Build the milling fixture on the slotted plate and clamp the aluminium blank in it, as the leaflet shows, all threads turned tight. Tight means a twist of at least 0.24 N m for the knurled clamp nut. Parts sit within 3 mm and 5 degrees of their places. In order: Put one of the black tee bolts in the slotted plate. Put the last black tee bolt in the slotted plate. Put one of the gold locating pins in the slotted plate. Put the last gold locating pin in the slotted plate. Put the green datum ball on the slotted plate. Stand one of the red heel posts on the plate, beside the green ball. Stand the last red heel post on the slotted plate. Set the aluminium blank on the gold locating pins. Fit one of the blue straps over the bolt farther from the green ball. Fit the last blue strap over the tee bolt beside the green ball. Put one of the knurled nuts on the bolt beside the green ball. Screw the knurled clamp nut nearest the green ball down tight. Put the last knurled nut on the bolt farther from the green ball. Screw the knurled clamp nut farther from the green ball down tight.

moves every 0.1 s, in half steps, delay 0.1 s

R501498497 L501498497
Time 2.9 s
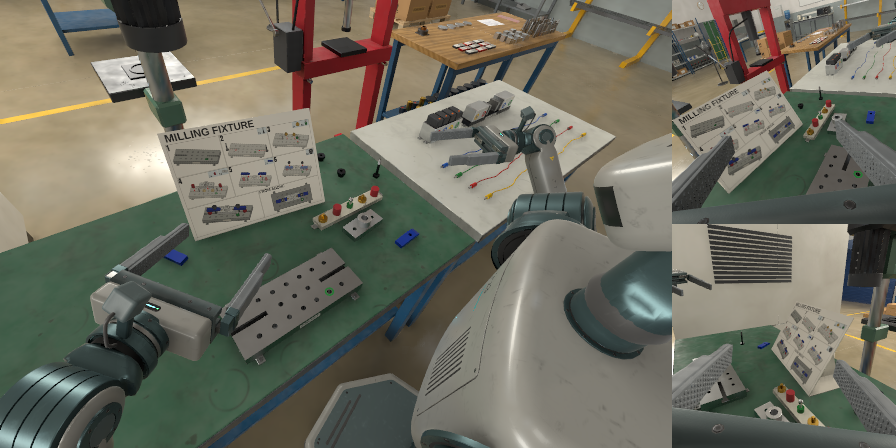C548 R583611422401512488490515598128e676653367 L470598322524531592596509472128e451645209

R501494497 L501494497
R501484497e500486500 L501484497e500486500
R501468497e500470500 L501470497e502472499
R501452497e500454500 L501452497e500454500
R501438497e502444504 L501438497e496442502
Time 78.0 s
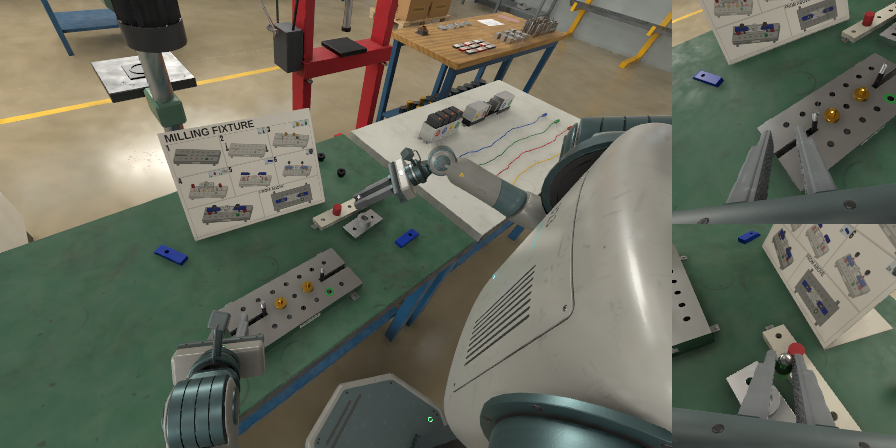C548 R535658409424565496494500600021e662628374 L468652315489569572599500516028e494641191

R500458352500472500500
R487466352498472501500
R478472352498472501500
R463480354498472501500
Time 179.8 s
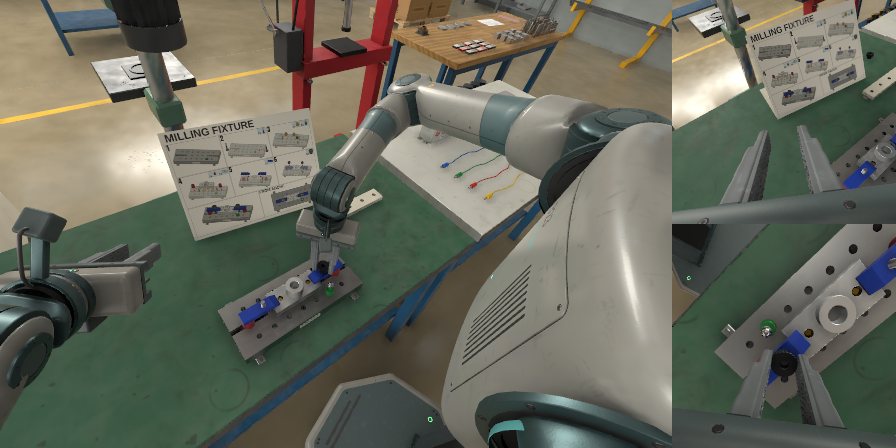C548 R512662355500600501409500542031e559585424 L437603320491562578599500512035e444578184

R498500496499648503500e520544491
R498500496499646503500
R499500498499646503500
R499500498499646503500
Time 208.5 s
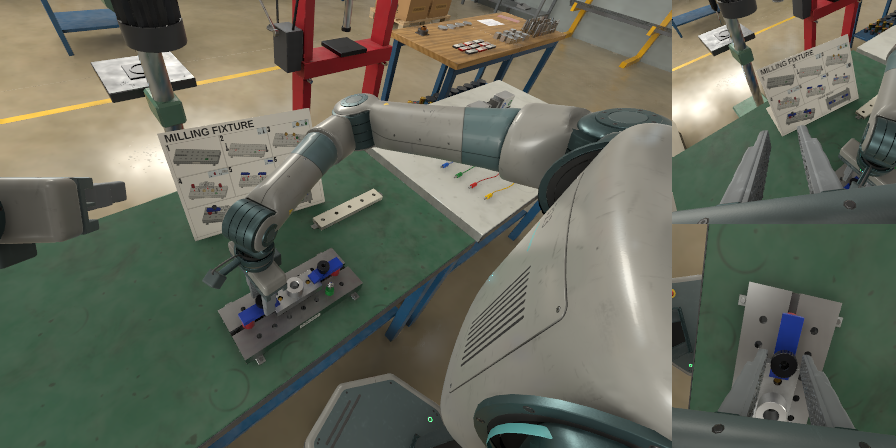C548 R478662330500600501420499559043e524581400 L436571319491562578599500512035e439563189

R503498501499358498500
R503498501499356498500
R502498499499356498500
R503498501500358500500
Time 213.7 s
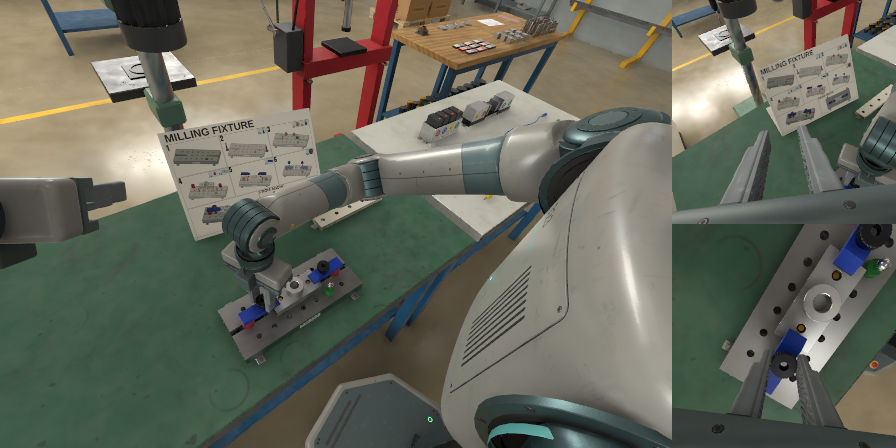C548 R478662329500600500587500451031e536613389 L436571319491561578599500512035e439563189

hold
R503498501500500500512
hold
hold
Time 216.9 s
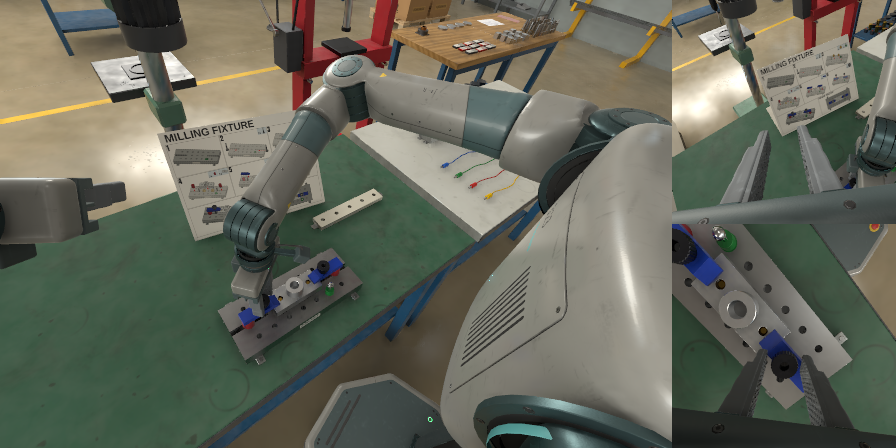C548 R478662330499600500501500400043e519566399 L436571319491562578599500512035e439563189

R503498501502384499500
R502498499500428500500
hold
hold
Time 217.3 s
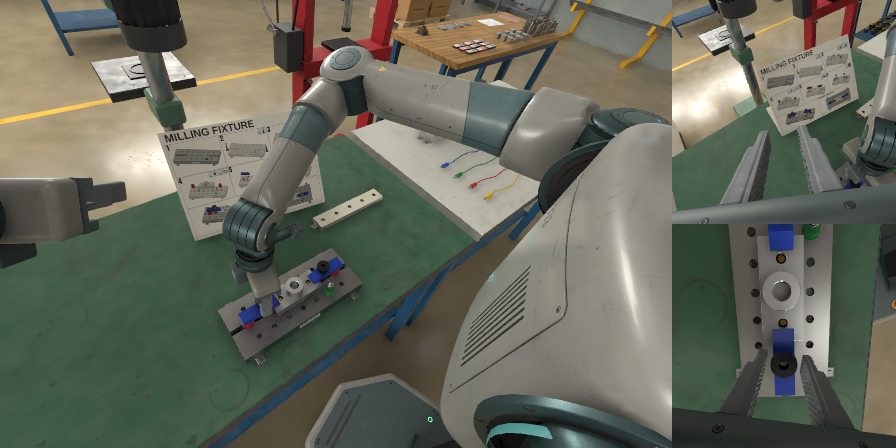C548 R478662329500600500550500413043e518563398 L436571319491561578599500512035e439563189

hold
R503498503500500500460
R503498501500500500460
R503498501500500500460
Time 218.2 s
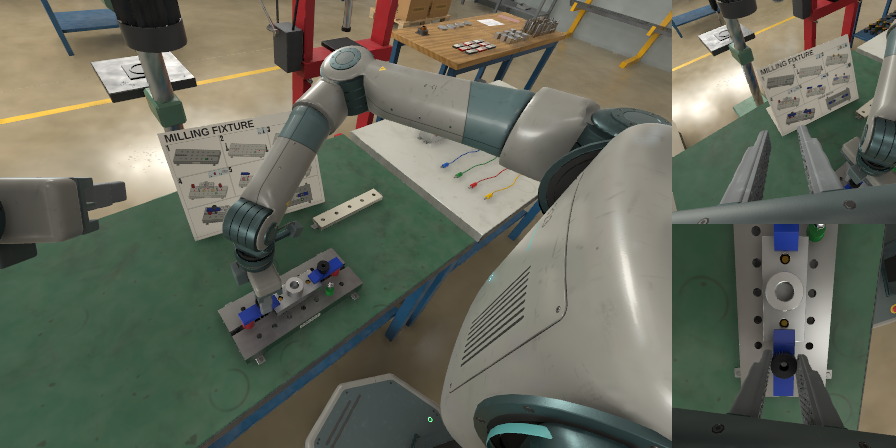C548 R478662329500600500545500410031e518564398 L436571319491562578599500512035e439563189

R503498501500632500500
R503498501500640500500
R503498501500642500500
R503498501500642500500
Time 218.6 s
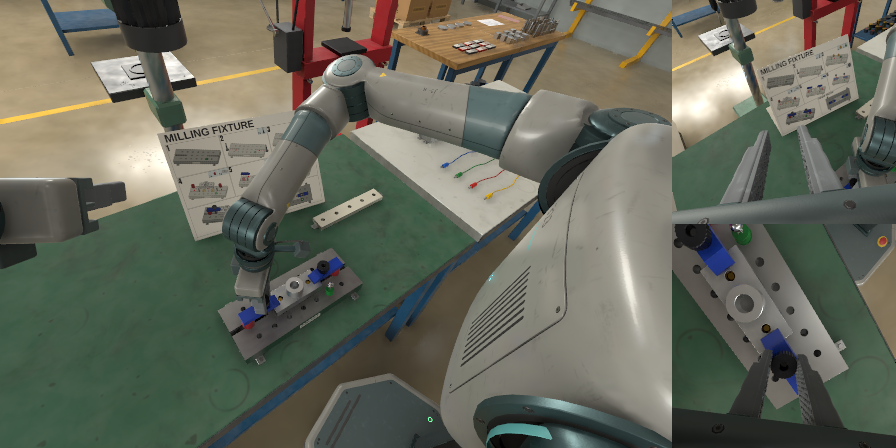C548 R478662329500600500474500403031e520569399 L436571319491562578599500512035e439563189

R503498501500642500500
R503498501500642500500e509530500
R503498501500644500500
R503498501500644500500
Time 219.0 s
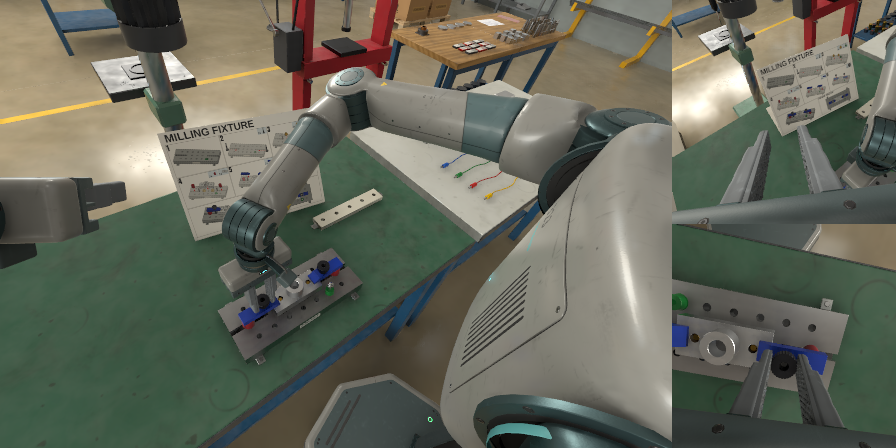C548 R478662329500600500413500451031e522574400 L436571319491562578599500512035e439563189

R504498500500644500500
R504498500500642500500
R504498500500642500500
R504498500500642500500
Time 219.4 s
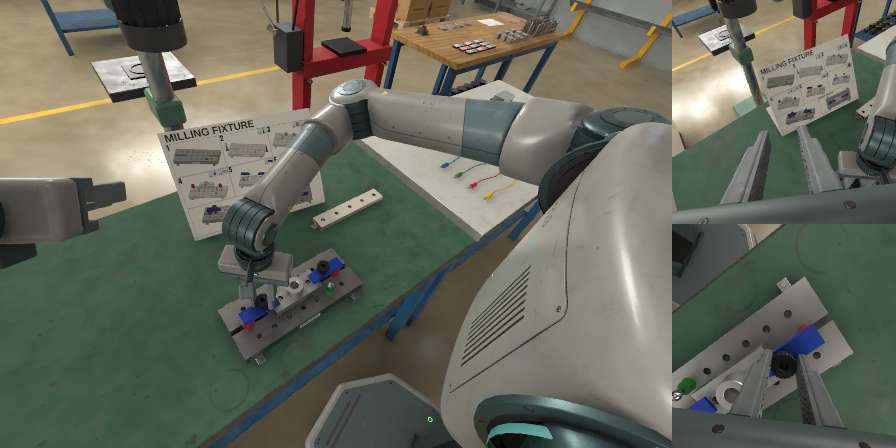C548 R478662329500600500405500530031e524580400 L436571319491562578599500512035e439563189

R504498500500642500500
R503498501500642500500
R503498501500642500500
R503498501500644500500
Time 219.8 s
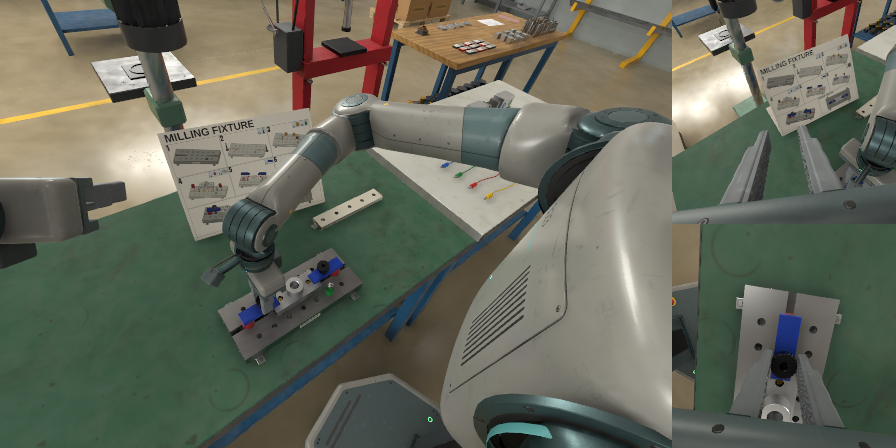C548 R478662329500600500455500589031e526588399 L436571319491562578599500512035e439563189

R504498500500644500500e514540491
R504498500500644500500
R503498501500642500500
R503498501500642500500
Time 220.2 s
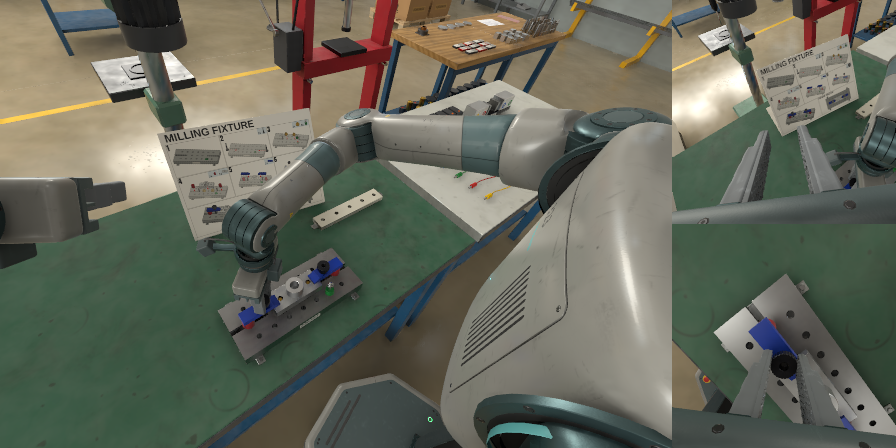C548 R478662329500600500534500594031e529595398 L436571319491562578599500512035e439563189

R503498501500642500500
R504500500500642500500
R504500500500642500500
R504500500500644500500
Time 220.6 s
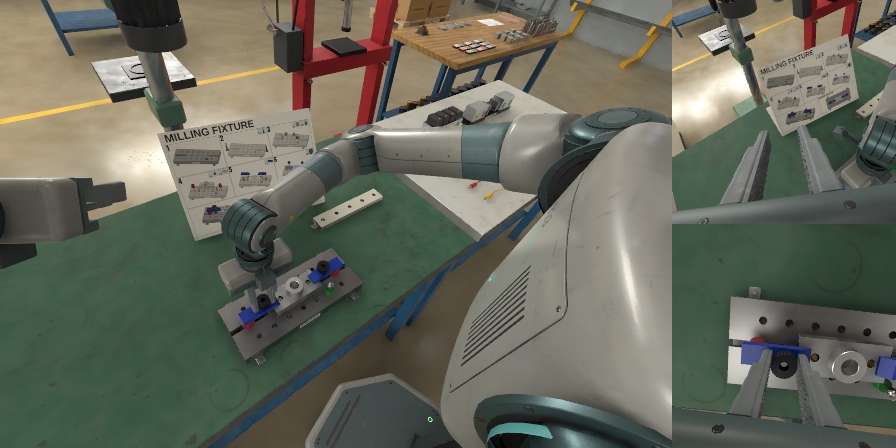C548 R478662329500600500591500541031e532603395 L436571319491562578599500512035e439563189

R503498501500642500500
R503498501500616500500
R503498501500572500500
hold
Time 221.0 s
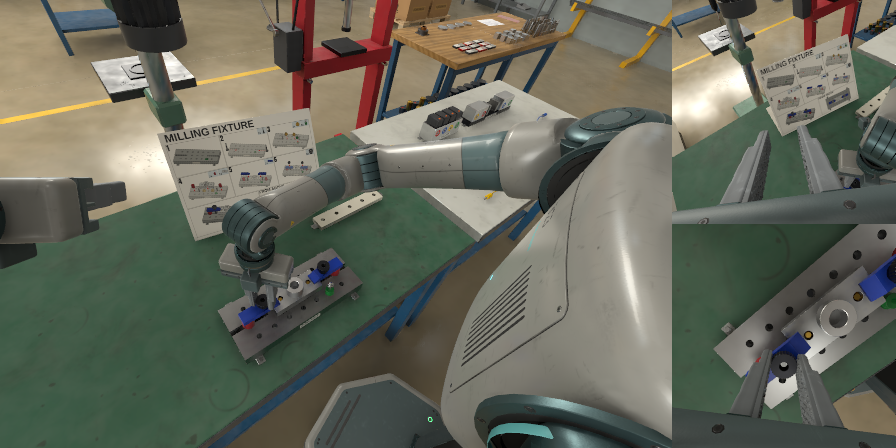C548 R478662330500600500595500469031e535611391 L436571319491562578599500512035e439563189

hold
hold
hold
R503498501500500500512
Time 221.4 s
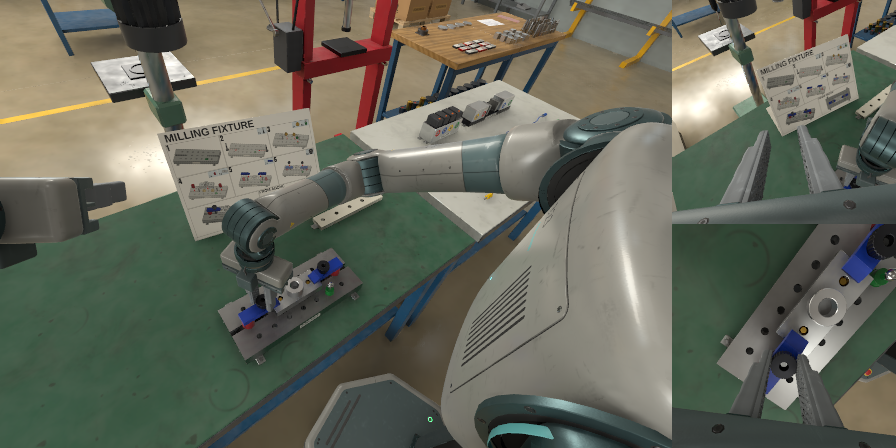C548 R478662330500600500592500462031e535611390 L436571319491562578599500512035e439563189

hold
hold
hold
R504498498501490502500
R504498498501450502500
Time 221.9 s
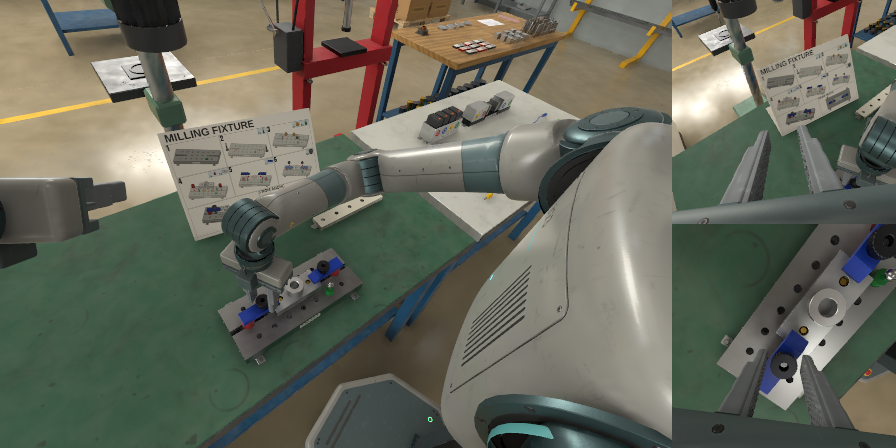C548 R478662330500600500592500462043e535611391 L436571319491562578599500512035e439563189

R502498499500406500500
R503498501500374500500
R503498501500360500500
R503498501500356500500
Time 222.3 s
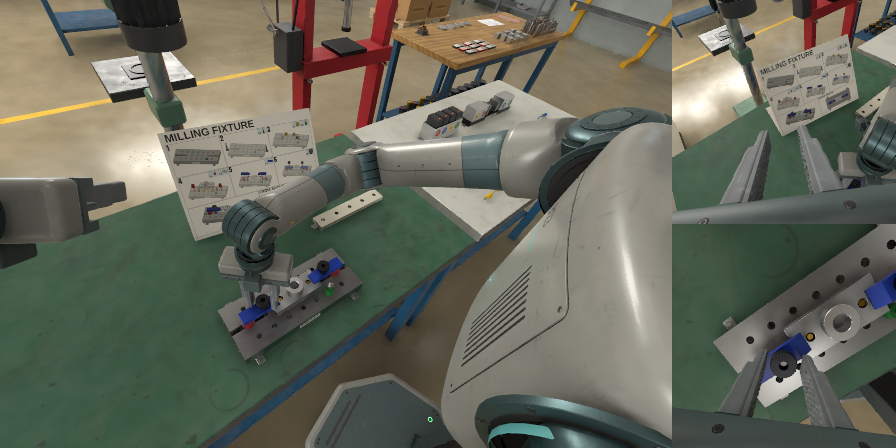C548 R478662329500600500599500511043e533605394 L436571319491561578599500512035e439563189

R503498501500356500500
R504498500500356500500
R503498501500354500500
R503498501500354500500
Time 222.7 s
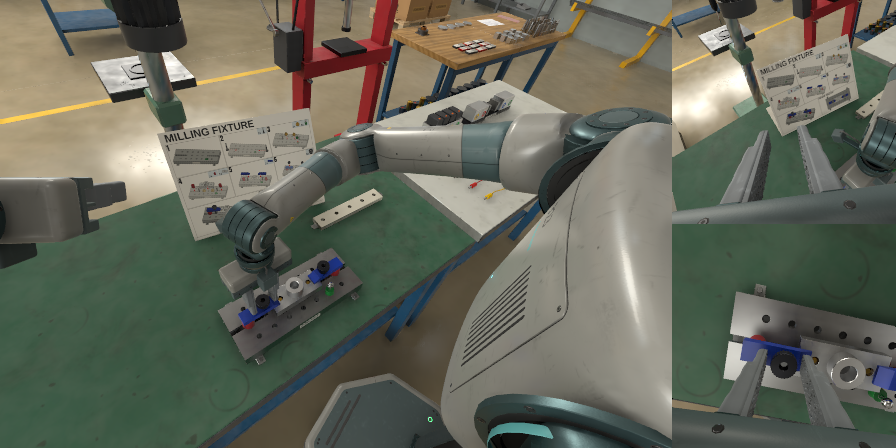C548 R478662329500600501560500580043e529596397 L436571319491562578599500512035e439563189

R503498501500354500500
R504498500499354498500
R503498501499354498500e480446509
R503498501500356500500
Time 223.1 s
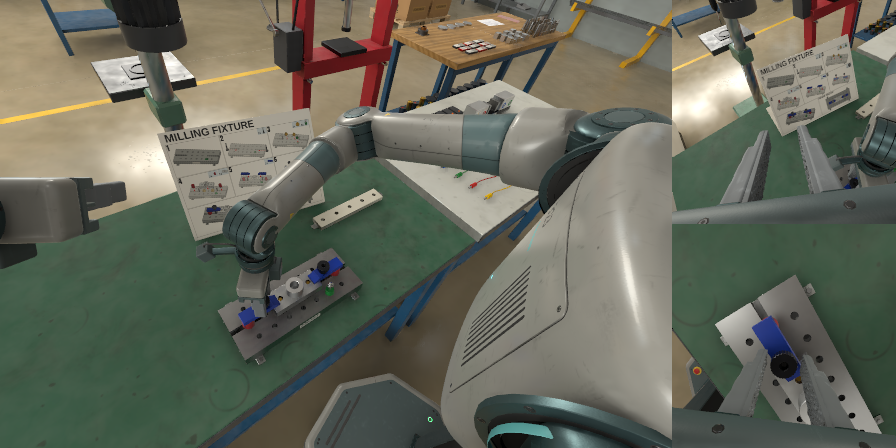C548 R479662329500600500481499598043e526588399 L436571319491562578599500512035e439563189

R503498501500356500500
R504498500500356500500
R503496501500354500500
R503496501500354500500
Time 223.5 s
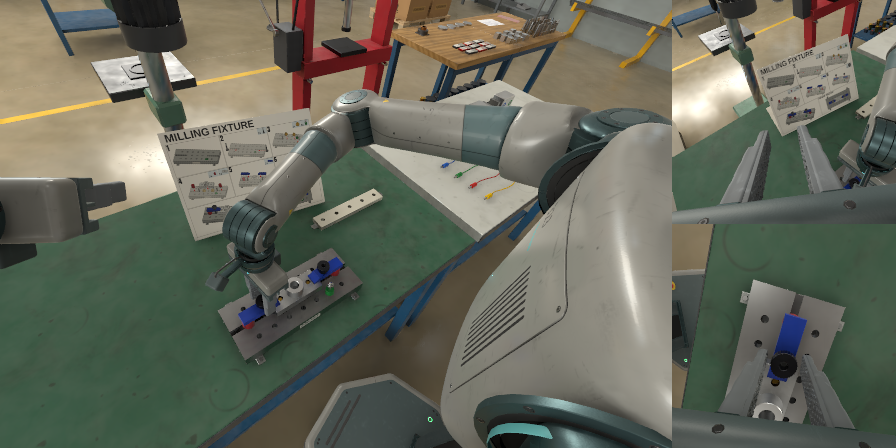C548 R479662330500600501416499554043e524580400 L436571319491562578599500512035e439563189

R503498501500354500500
R502498499500354500500
R504498498499354498500
R503498501500354500500
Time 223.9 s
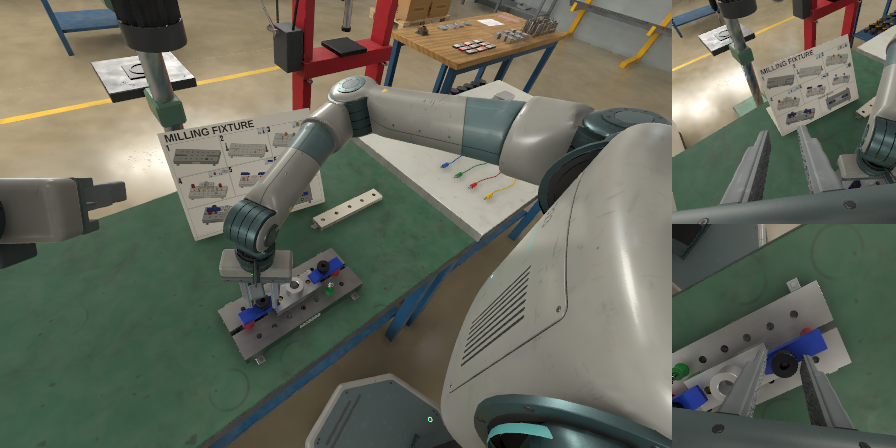C548 R478662329499600500403500474043e522574400 L436571319491562578599500512035e439563189

R503498501500354500500
R503498501500356500500
R503498501500356500500
R503498501502356499500
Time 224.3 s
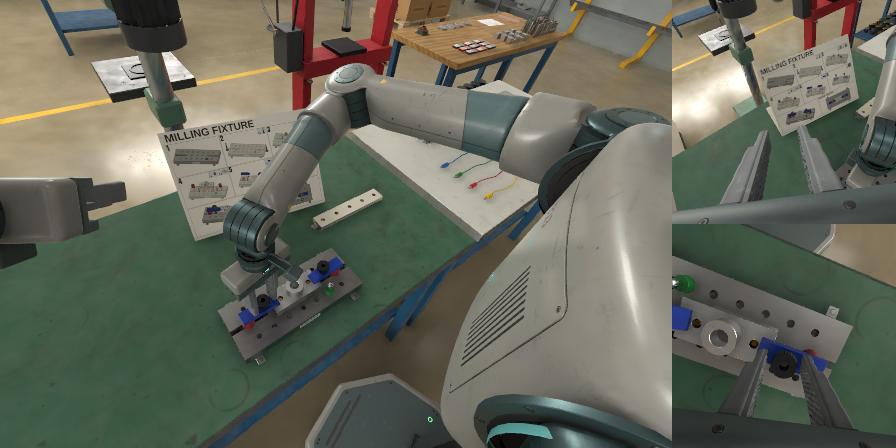C548 R478662329500600500453500412043e520569399 L436571319491562578599500512035e439563189

R504498500502354499500e484464490
R504498500500354500500
R503498501500364500500
R503498501500404500500
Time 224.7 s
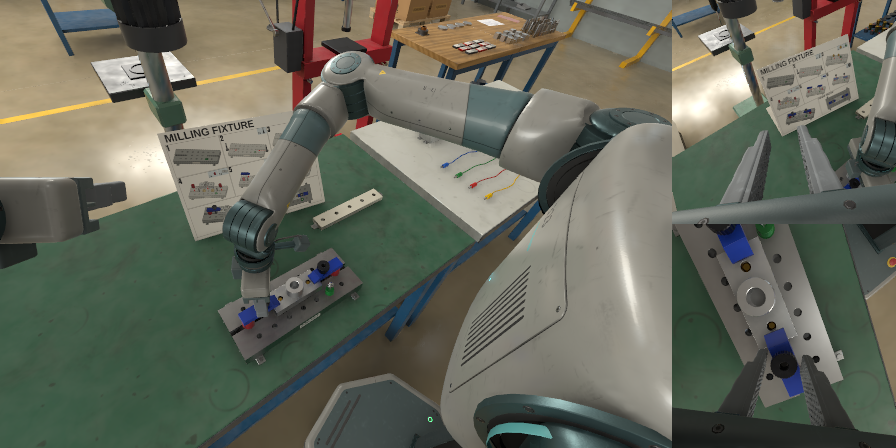C548 R478662329500600500532500405043e518563398 L436571319491562578599500512035e439563189

hold
hold
hold
hold
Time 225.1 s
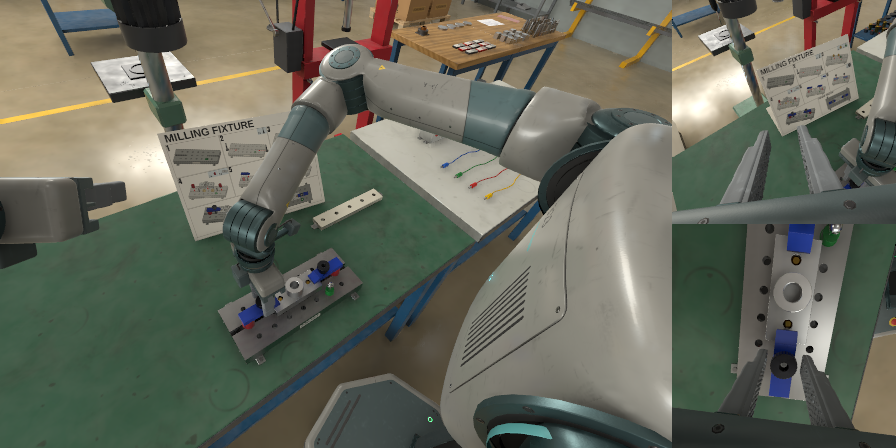C548 R479662330500600500561500420043e517562398 L436571319491562578599500512035e439563189

R502498499500500500460
R502498499500500500460
R503498501500500500470
hold
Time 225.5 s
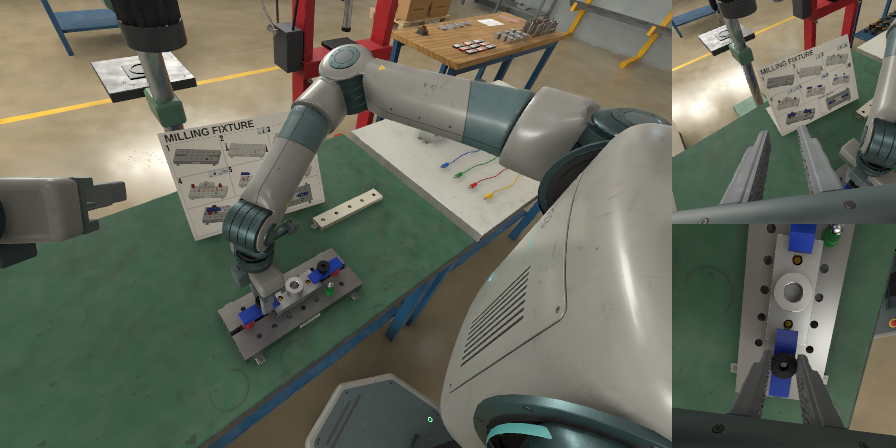C548 R478662329500600501561500421031e517562397 L436571319491562578599500512035e439563189

R503498501500510500500
R503498501500550500500
R503498501500594500500
R503498501499626503500
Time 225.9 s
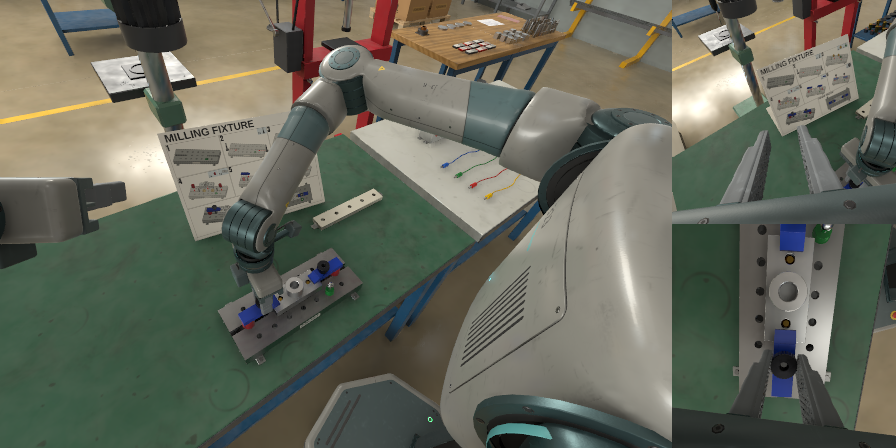C548 R478662329500600501542500409031e518563398 L436571319491562578599500512035e439563189

R503498501499638503500
R503498501499642503500
R503498501500644500500e508526503
R503498501500646500500
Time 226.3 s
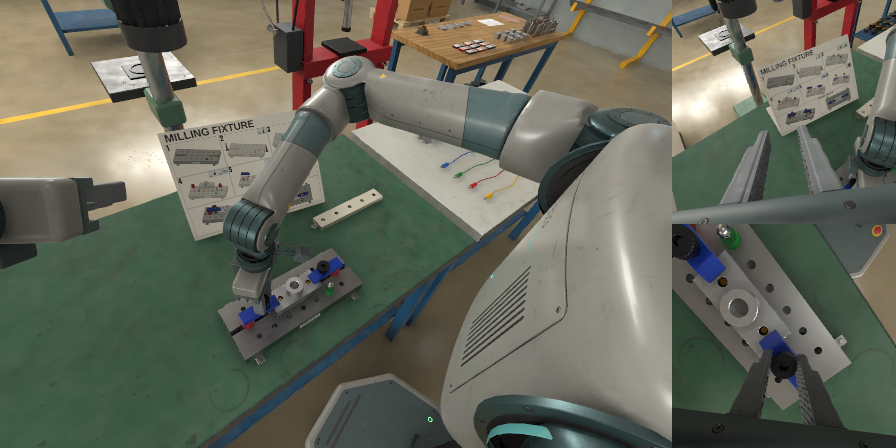C548 R478662329500600500465500406031e520569399 L436571319491562578599500512035e439563189

R503498501500646500500
R503498501500646500500
R503498501500646500500
R503498501500646500500
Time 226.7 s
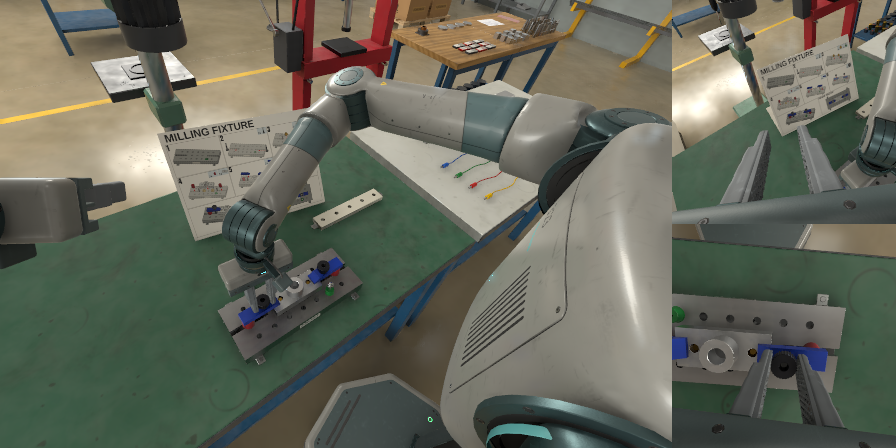C548 R478662329500600500407500462031e521574400 L436571319491562578599500512035e439563189

R503498501501644502500
R503498501501644502500
R503498501501644502500
R503498501500646500500
